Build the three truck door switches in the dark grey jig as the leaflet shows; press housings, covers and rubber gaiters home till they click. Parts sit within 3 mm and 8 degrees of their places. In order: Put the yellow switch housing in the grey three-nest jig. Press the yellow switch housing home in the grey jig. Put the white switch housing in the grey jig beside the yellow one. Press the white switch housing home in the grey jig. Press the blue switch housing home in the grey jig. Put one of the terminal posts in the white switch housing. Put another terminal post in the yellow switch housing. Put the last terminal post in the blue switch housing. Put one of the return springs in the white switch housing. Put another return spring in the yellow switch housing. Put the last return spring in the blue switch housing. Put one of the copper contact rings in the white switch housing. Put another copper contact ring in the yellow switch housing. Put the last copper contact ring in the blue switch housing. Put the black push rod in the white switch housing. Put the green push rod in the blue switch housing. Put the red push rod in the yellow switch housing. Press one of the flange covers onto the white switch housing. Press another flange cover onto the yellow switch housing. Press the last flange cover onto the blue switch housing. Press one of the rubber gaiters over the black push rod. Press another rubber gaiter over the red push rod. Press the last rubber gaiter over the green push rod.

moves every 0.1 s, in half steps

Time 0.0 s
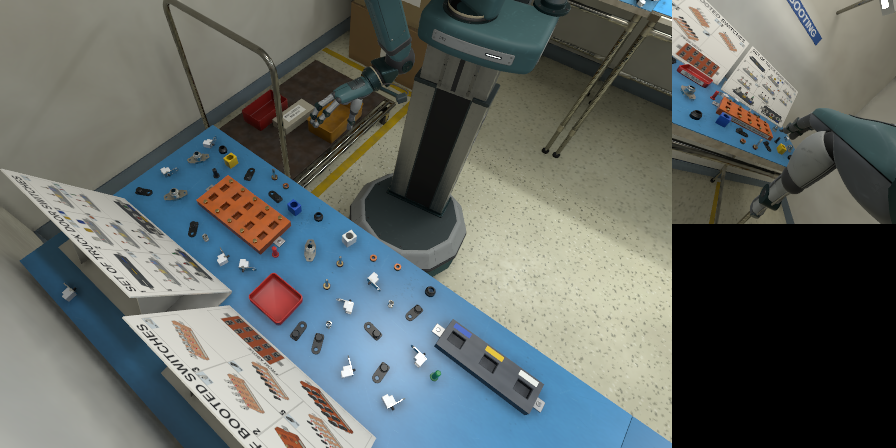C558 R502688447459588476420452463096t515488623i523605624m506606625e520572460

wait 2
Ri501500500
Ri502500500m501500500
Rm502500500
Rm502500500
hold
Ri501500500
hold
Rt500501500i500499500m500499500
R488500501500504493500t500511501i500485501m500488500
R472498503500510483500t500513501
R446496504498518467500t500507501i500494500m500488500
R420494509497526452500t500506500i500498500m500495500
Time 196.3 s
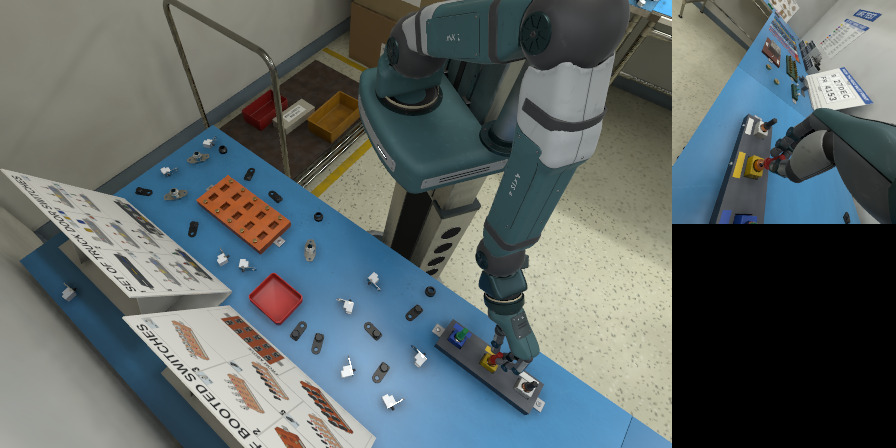C558 R585695297493599489546494411004t515536625i524553626m506556625e564560349

hold
hold
R503506498506504498500
R505514496512510496500
R503518498509508496500
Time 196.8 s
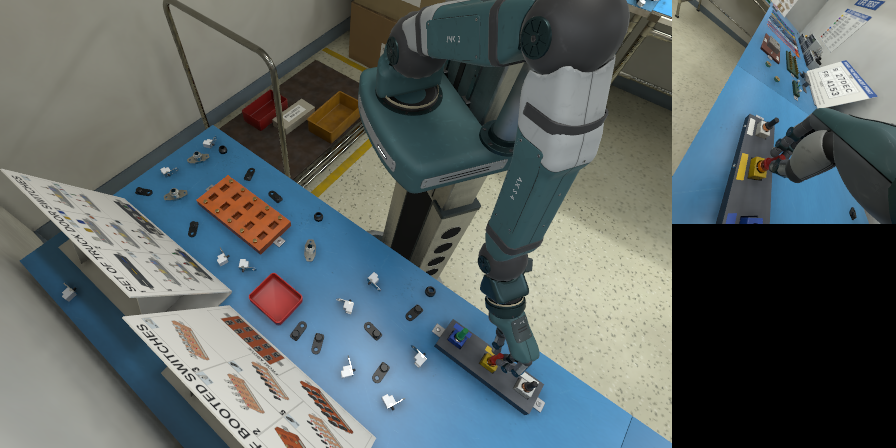C558 R586697297495600494542497409004t515536625i524553626m506556625e565561349

R500516500
R498510501
R500504500500500500500
hold
R501500502
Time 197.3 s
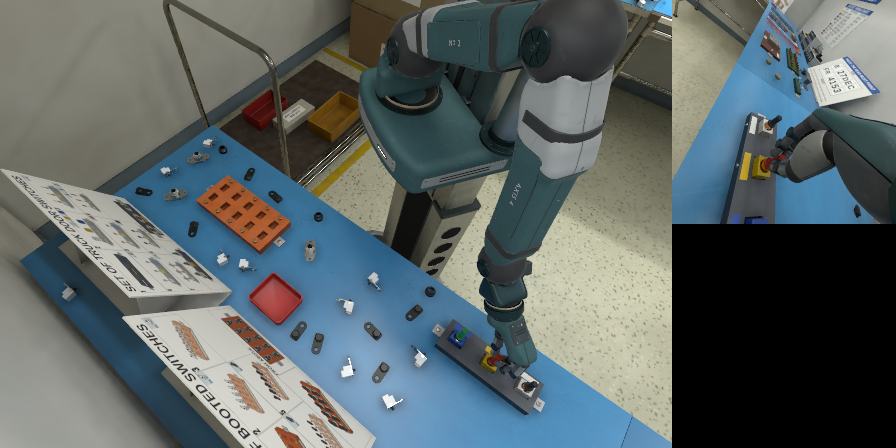C558 R586699297495600495541497409004t515536625i524553626m506556625e565563348

Rt500503499
Rt500501500i500499500m500499500
Rt500499500i500501500m500501500
Rt500497500i500504500m500503500
Rt500495500i500506500m500506500
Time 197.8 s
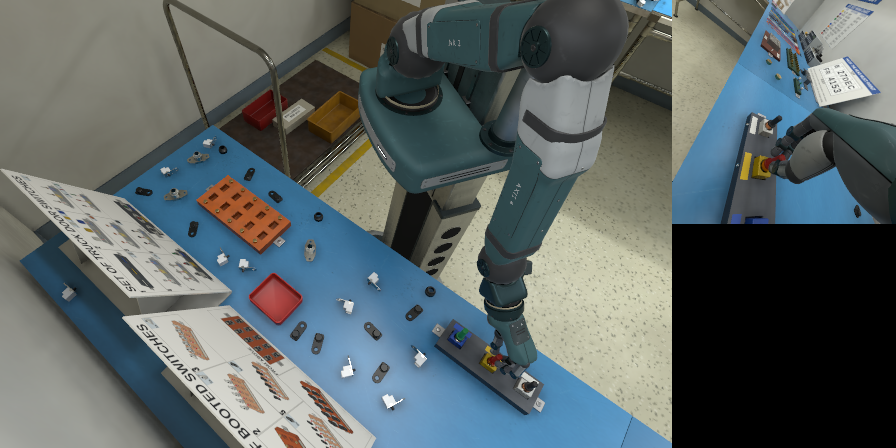C558 R586699297495600495541497409008t515534625i524555626m506558625e565563348

Rt500485500i500518500m500516500
Rt500489500m500513500
hold
Rm500502500
hold
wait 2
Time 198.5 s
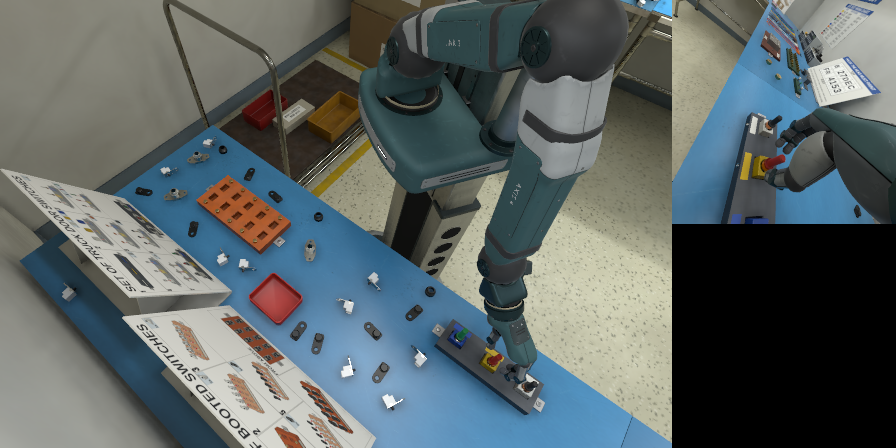C558 R586699297495600495541497409035t515522625i524572626m506572626e565563348

R500496500
R500480500
R496462501
R480456507503504500500
R458462513503510500500
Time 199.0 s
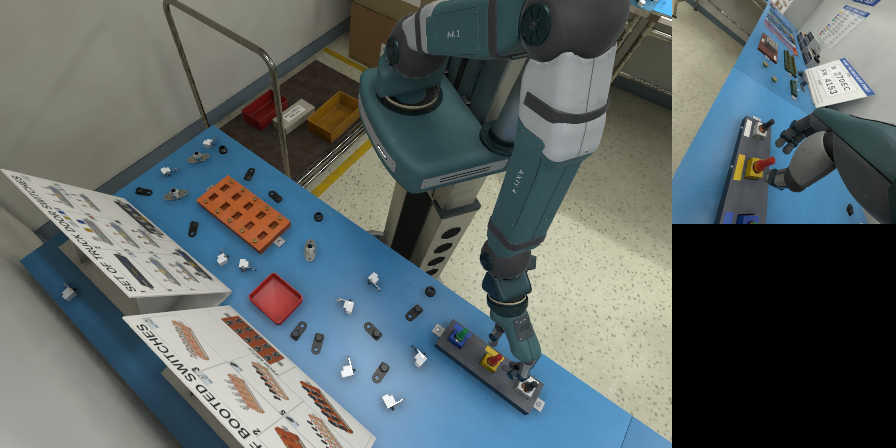C558 R584693298495600496540498408035t515522625i524572626m506572626e563557351

R420476523504518499500
R389490531504526499500
R373498536504530499500
R368506539506532501500
R366508541506536501500
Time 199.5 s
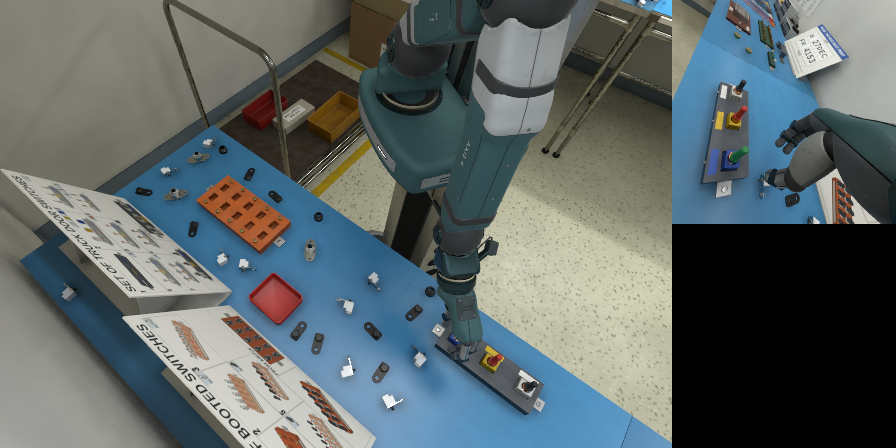C558 R557690306495600500518501402035t515522625i524572626m506572626e548551353

R365510542506538498500
R364512545504538499500
R364512547504540499500
R366510551503540500500
R364510555503542500500
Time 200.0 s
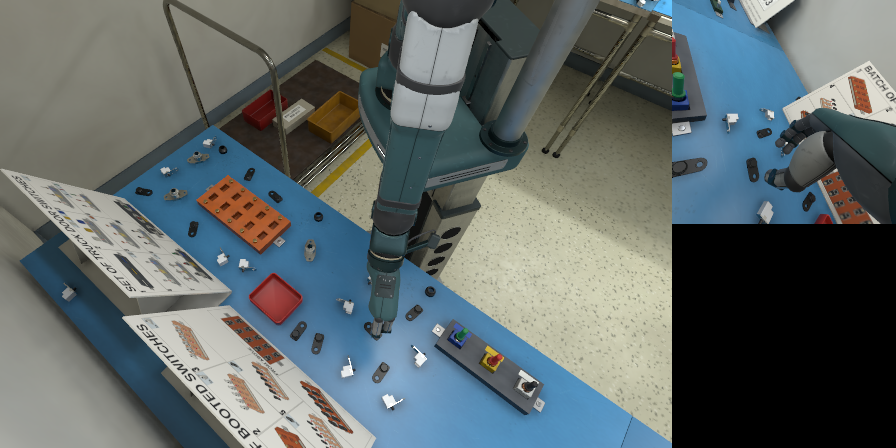C558 R523693318499600505482505402035t515522625i524572626m506572626e528551354

R366510558502542499500
R369510561502544499500
R371510567500544500500
R373508570500542500500
R375508576500542500500
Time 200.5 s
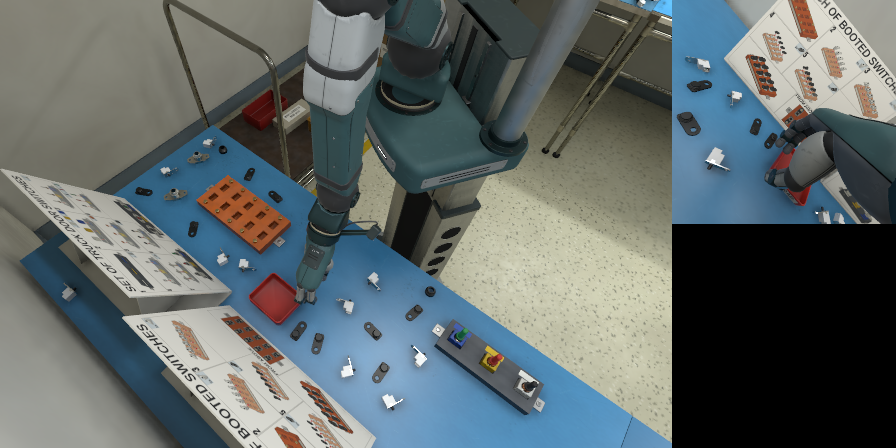C558 R491695334503600506446506416035t515522625i524572626m506572626e505553362

R378508581498542501500
R380508587500542503500
R384506592500542503500
R389504596500540503500
R394504599500540503500
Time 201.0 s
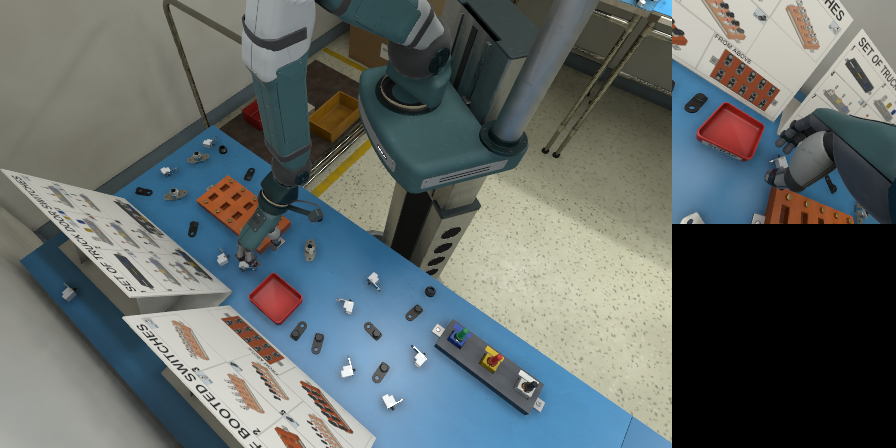C558 R461697355504600503418505443035t515522625i524572626m506572626e487555378

R399504606500538503500
R402504611500538503500
R409502613500536503500
R414502617500536503500
R418500622500534503500
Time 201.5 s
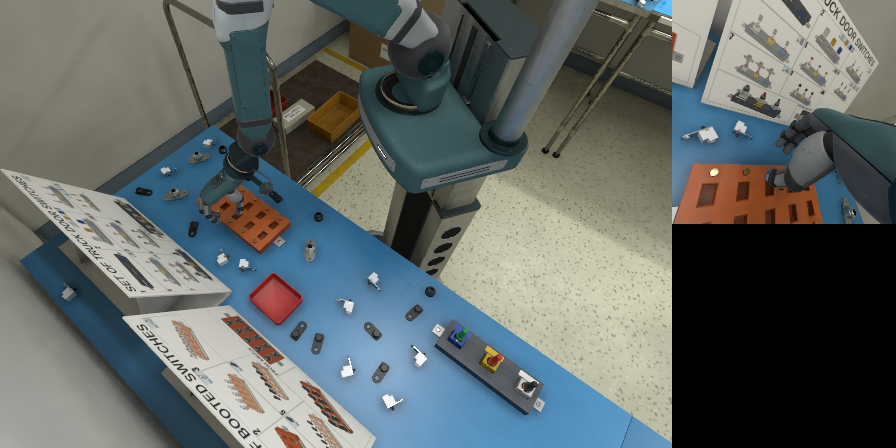C558 R437697382504600501404504474035t515522625i524572626m506572626e476557397

R423500623501532502500
R427500625501532502500
R430500625501530504500
R433502628501530504500
R435504629502528503500
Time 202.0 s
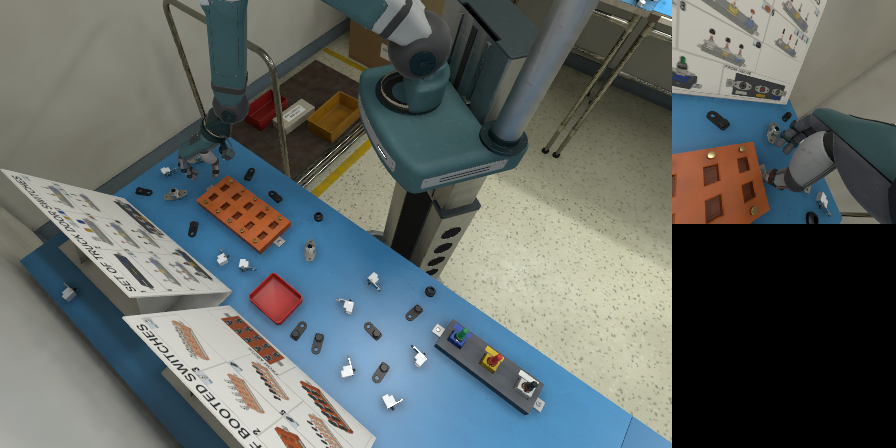C558 R418697414502600499400502503035t515522625i524572626m506572626e471560416

R439508626501526502500
R446514619501522502500
R460522591502516503500
R475526558502510503500
R488518528
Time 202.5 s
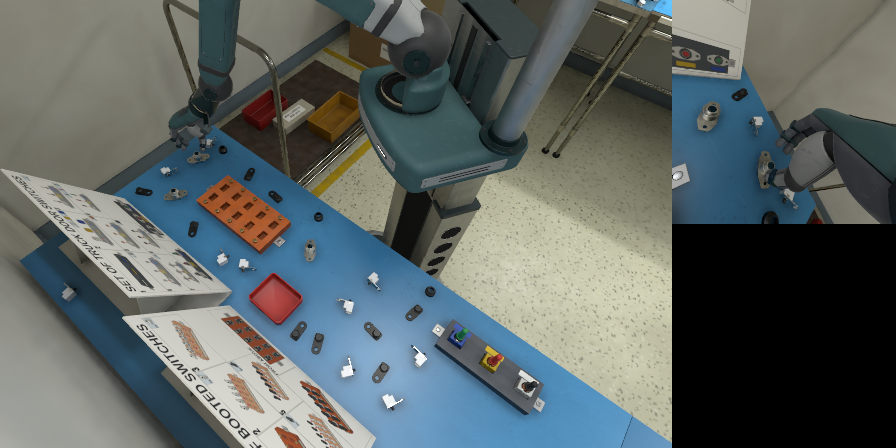C558 R406702439500600500402501520035t515522625i524572626m506572626e468568430

R495506511
hold
hold
R500522503500502500500
R501544504
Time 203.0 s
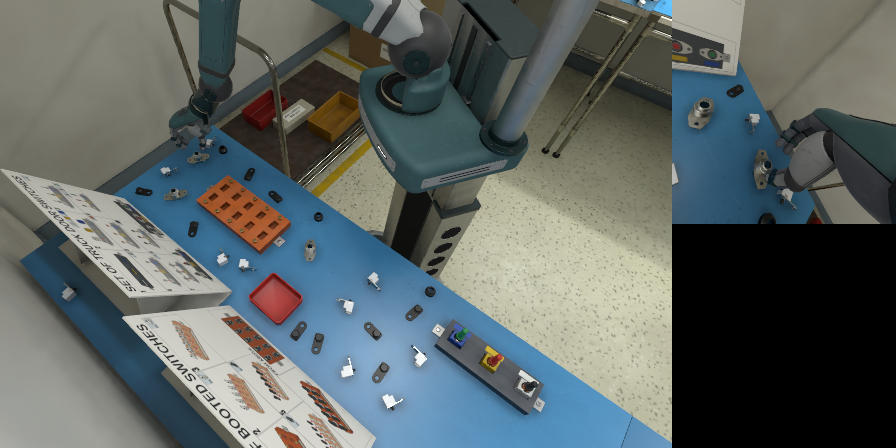C558 R406704440500600500402500521035t515522625i524572626m506572626e467570431

R498550504
R498542501
R500526500
hold
hold
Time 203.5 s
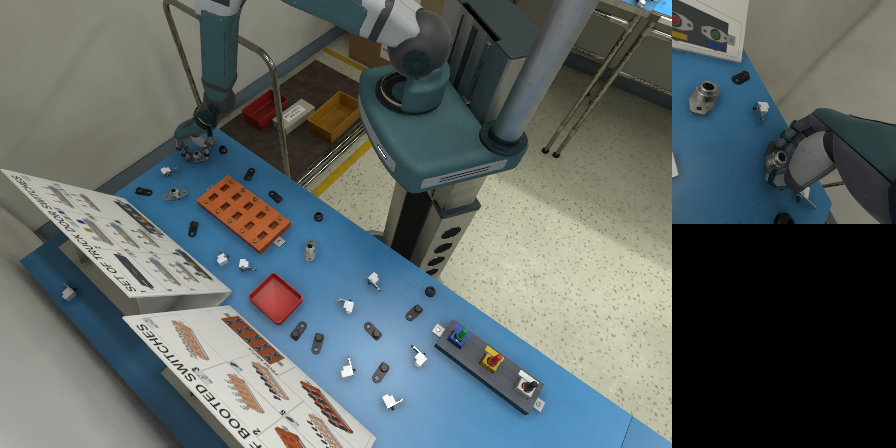C558 R405713441500600500402500521035t515522625i524572626m506572626e463578432

hold
Rt500507500i500494500m500494500
hold
Rt500506500i500494500m500494500
Rt500505500i500493500m500494500
Rt500505500i500494500m500494500
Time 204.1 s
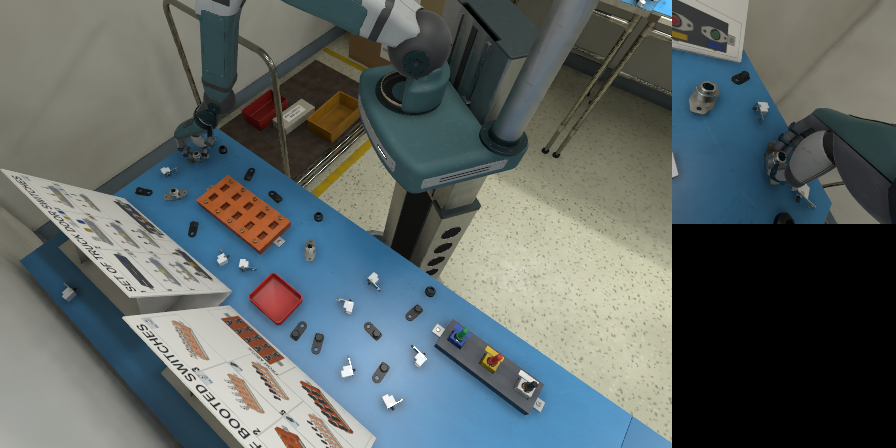C558 R405713441500600500402500521020t515529625i524564626m506564626e463578432

Rt500500499m500494500
Rt501506498i499496498m500497498
Rt502517495i498492497m500494497
Rt503526491i498490496m499491495
Rt503524492
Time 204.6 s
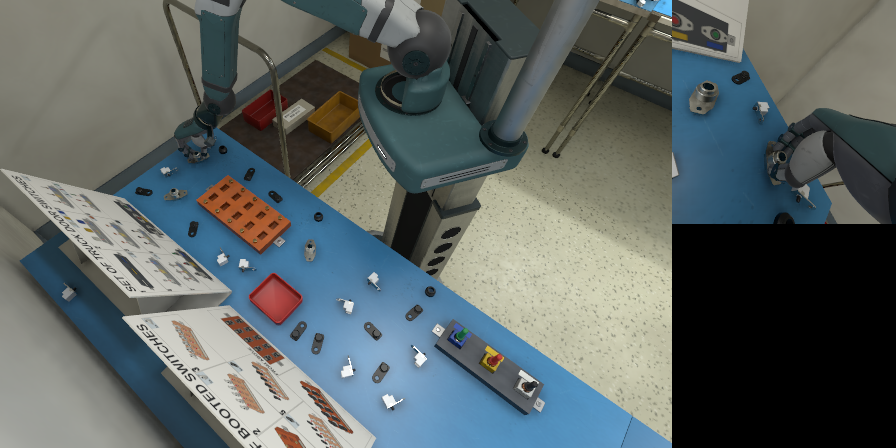C558 R405713441500600500402500521016t515531624i524562625m506561625e463578432

R500490500i498488496
R500472500m500490495
R502454499t503523492
R502444499500500500500
R512450479500496500500t503524491i498487496
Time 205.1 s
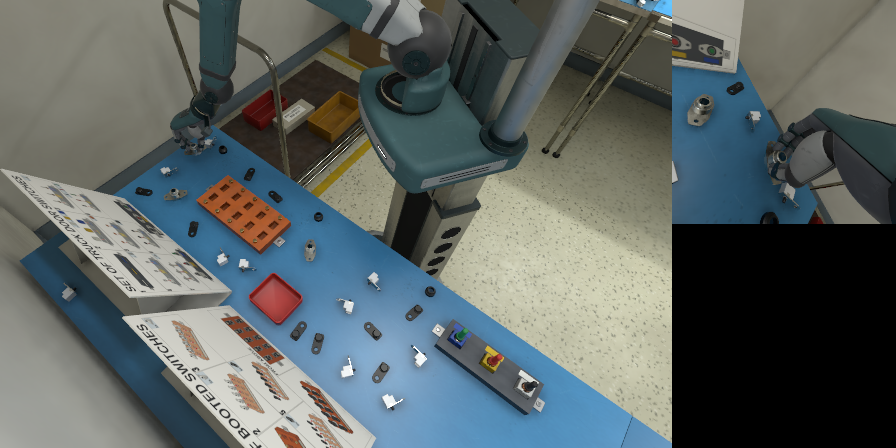C558 R406703440500600500402500521016t515531624i524561625m506561625e467570431

R531460448499490498500t503525491m499489495
R550474416499484498500
R563484397499480498500i497487495
R569492388500476497500
R571496387500474497500
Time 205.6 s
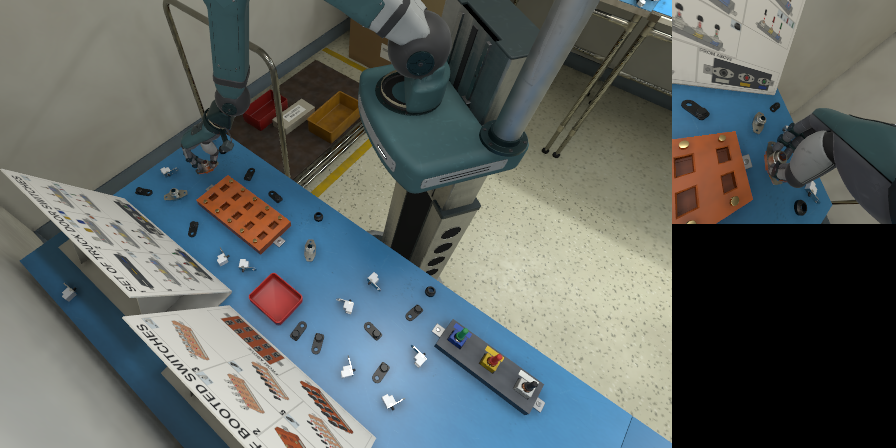C558 R421698416501600500400501504015t514531624i524561625m505562625e471560420

R574500384499474498500
R574500384498472497500
R576500383498470497500
R577500385499468498500
R581498387499466498500
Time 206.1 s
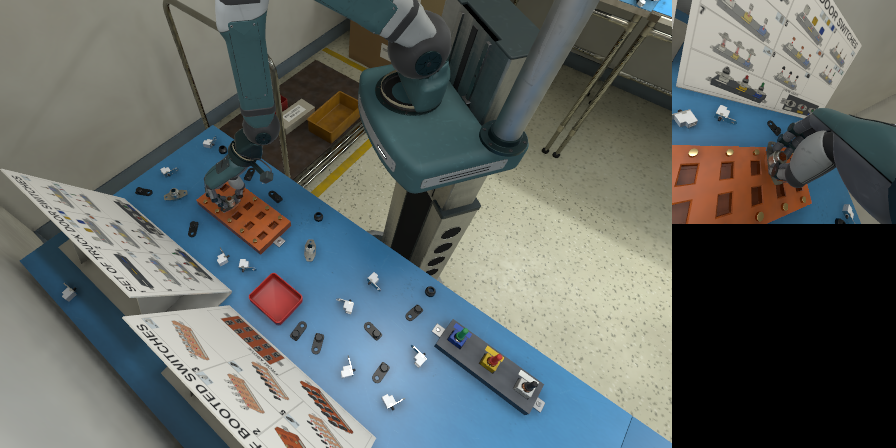C558 R441698388503600501403503477015t514531624i524561625m505562625e475557401

R584498387499466498500
R588498389499464498500
R589496391499462498500
R591494394500462497500
R596494398499462498500
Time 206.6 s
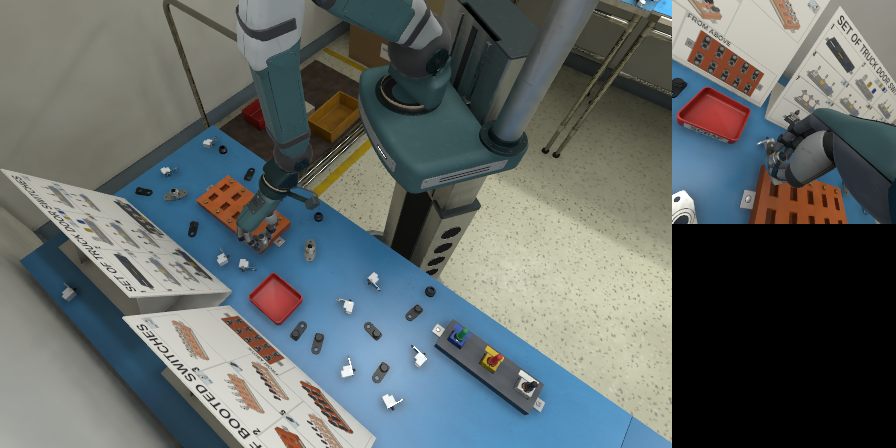C558 R464696361503600502416504446015t514531624i524561625m505562625e485555381

R600494400499460498500
R604494402499460498500
R607494405499460498500
R609492408499460498500
R611492412499460498500t505525490i497486495
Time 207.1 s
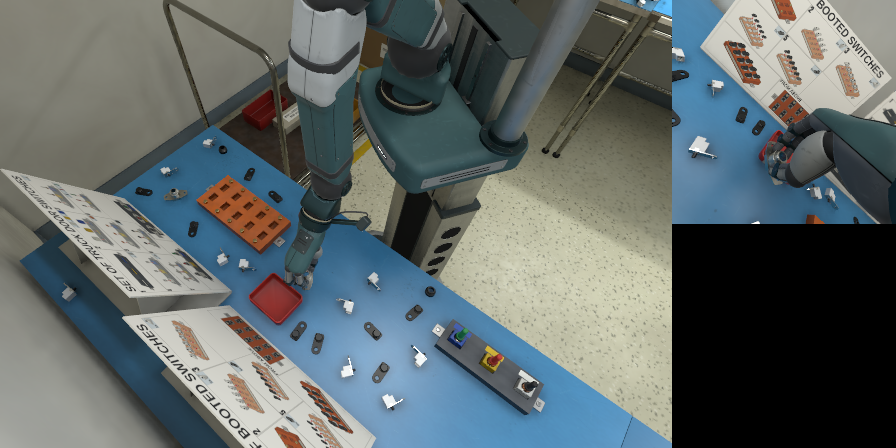C558 R491695337503600503442504419015t514531624i524561625m505562625e502553364

R615492416499460498500
R617490420499460498500
R619490423499460498500
R622490426497462500500
R624490429496464498500
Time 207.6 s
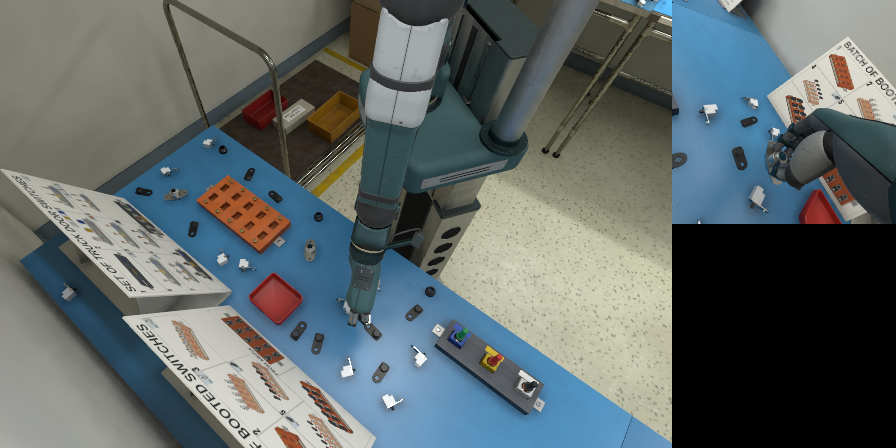C558 R521692318502600503474504403015t515531624i524562626m505562625e524551355

R627490433498464497500
R629490436499466498500
R630490440499466498500
R629490443499468498500
R632490446498470497500
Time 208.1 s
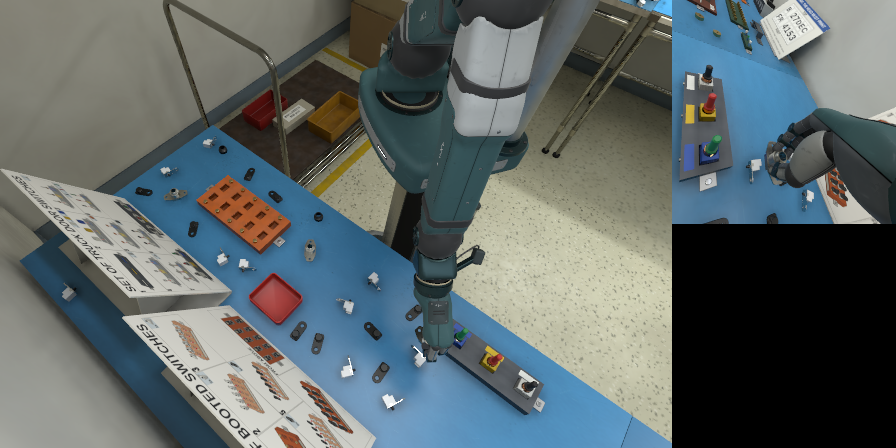C558 R553690302502600503505503400015t515531624i524562626m505562625e544551353

R633488448498472497500
R633490448498474497500
R631492449498476497500
R629496453496476498500
R627500454496478498500
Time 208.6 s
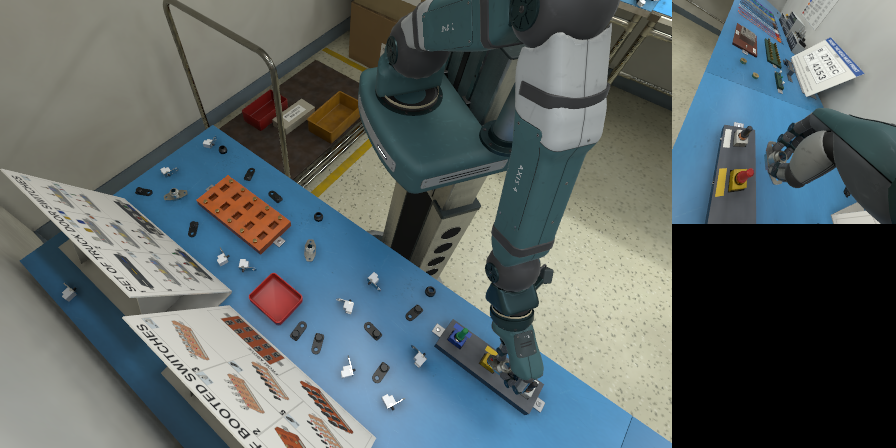C558 R586688289502600502528501404015t515531624i524562626m505562625e560555352

R606508462499482498500
R576518475499488498500
R544518485
R518510494t503524491
hold
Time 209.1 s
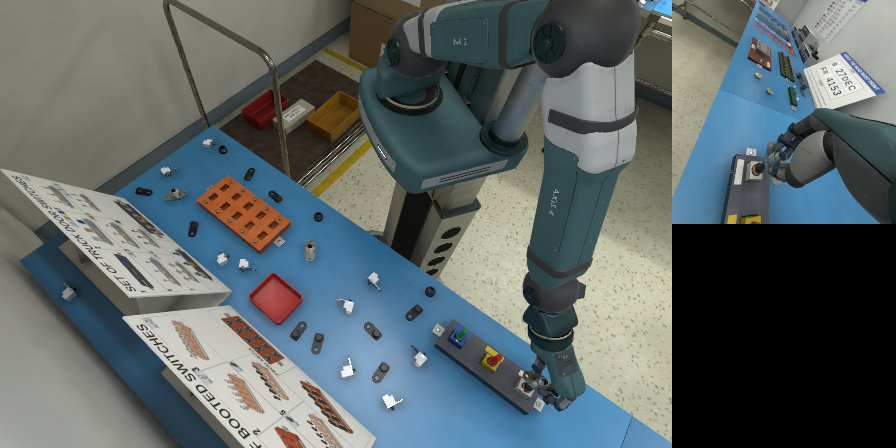C558 R600691284503600502535501406015t515531624i524561626m505562625e568562350

hold
hold
R500510503496504495500
R499520506495506494500
R498526504496504495500
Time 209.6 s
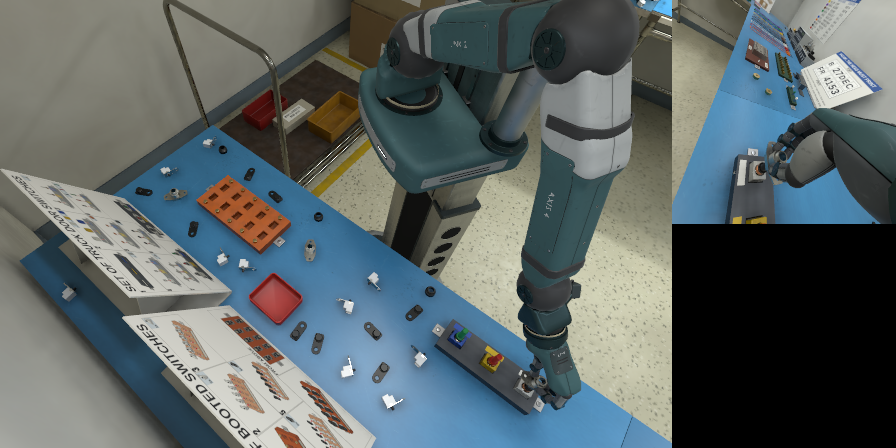C558 R600694285506600499532497405015t514531624i524561626m505562625e569563349

R500530503
R500536500
R500540500
R500538500
R500530500
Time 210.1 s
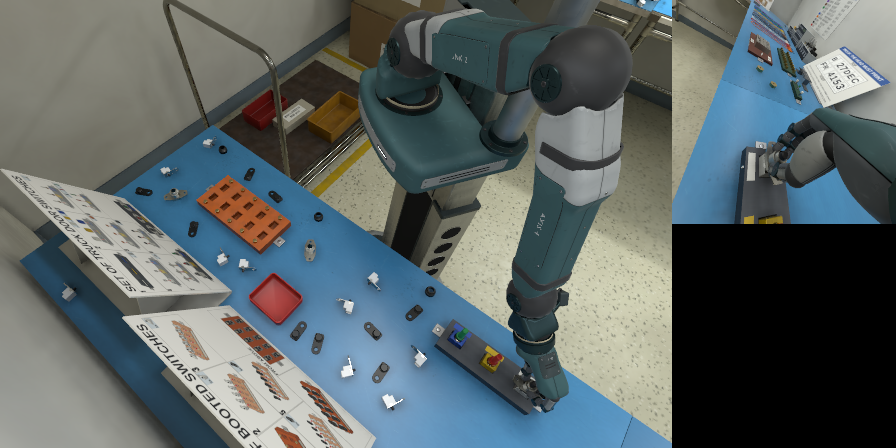C558 R600704285506600499532497405015t514531624i524561626m505562625e570571345

R498518501
hold
hold
R500510500
R500516500
R498522501
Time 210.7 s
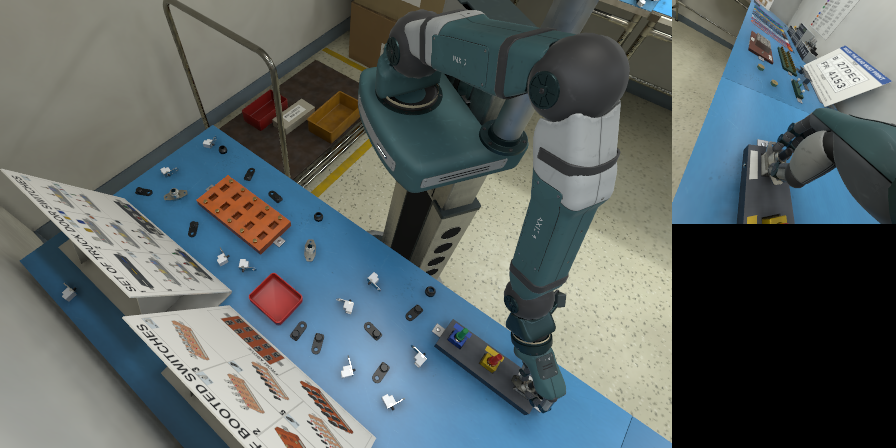C558 R600705285507600499532497405015t515531624i524562626m505561625e571573344

R500526500
hold
hold
R500516500
R498506501
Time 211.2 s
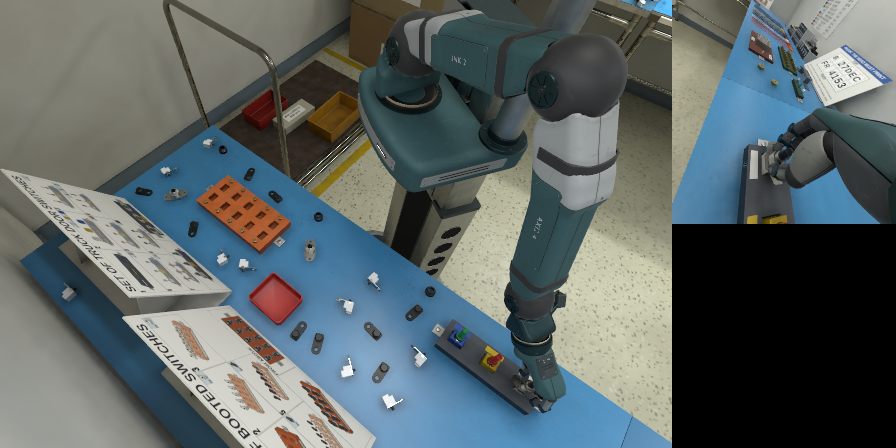C558 R600705285506600499532497405015t515531624i524561626m505561625e571573344

R498500501
R498496501
R500494500
hold
hold
R498500501
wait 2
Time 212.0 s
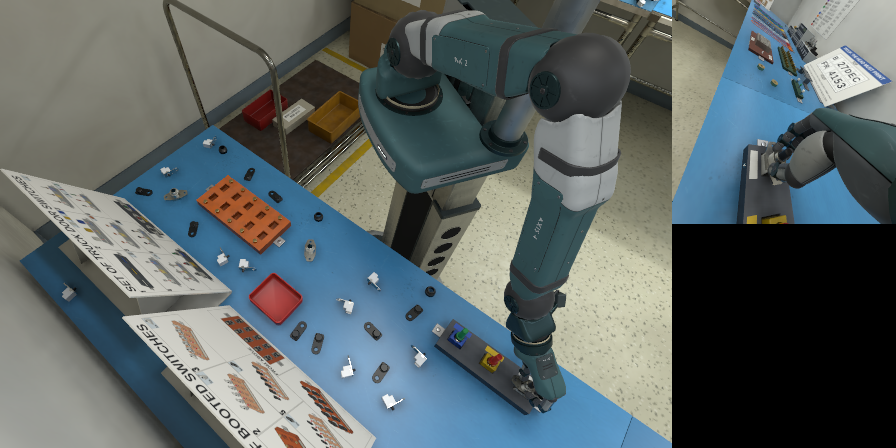C558 R600705285506600499532497405016t515531624i524562626m505561625e571573344

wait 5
Rt502518495i498490497m500492497
Rt500505499i499497499m500498499
Rt500499500i500501500m500501500
Rt500497500i500503500m500503500
Rt500497500i500503500m500503500
R500500500
hold
Ri500502500m500501500
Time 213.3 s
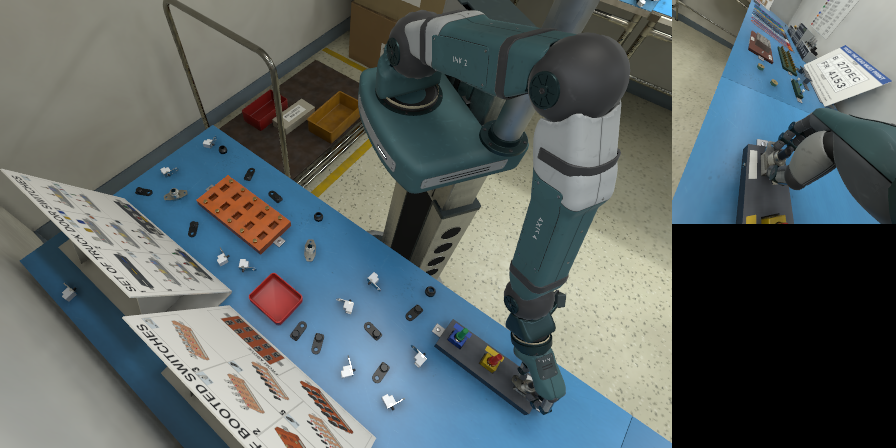C558 R600705285506600499532497405023t515527624i524566626m505565625e571573344

R500496500
R501478502
R501460502
R501448502i500499499m501501500
R494448502
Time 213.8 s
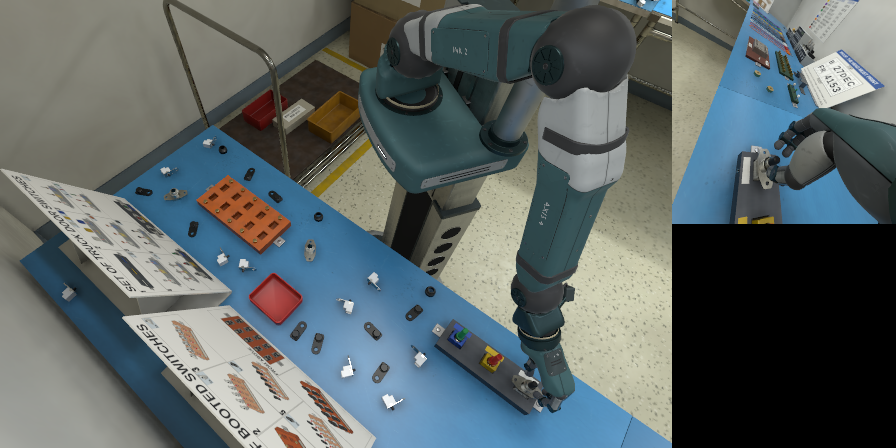C558 R600696285506600499532497405024t515527624i524567625m506566625e570567347

R476458508500504500500
R452470515500508500500
R418484527503514500500
R398496537503518500500
R392510542500520500500
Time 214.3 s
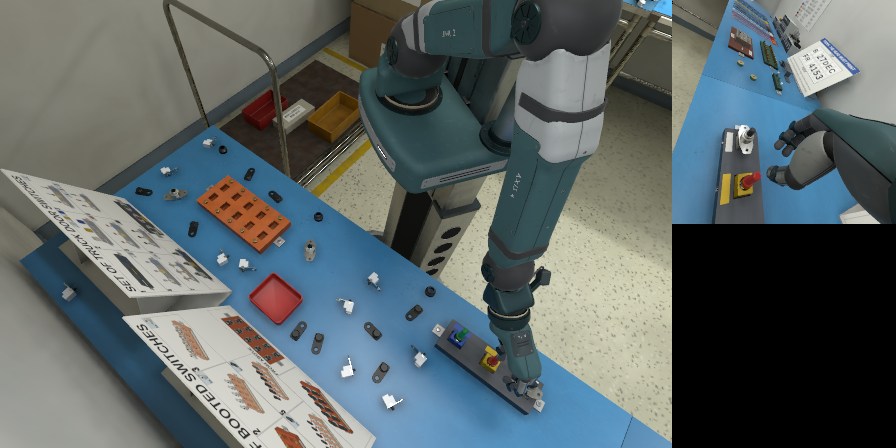C558 R582691292506600499521497402024t515527624i524566625m506567625e561558350

R399518541500518500500
R423518534500514500500
R448512523500510500500
R472506513
R490502503
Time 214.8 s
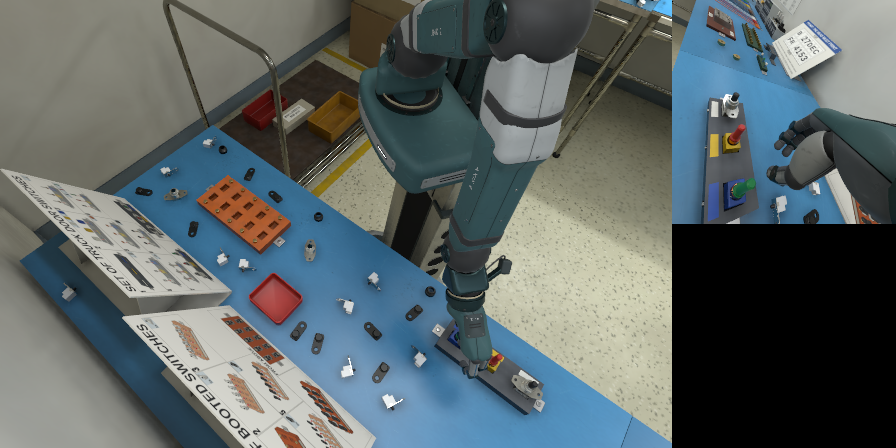C558 R567694298506600497511497401024t515527624i524566625m506567625e553557348

R497500500500500500500
hold
B502500500
B511500500
B526500500
B541500500
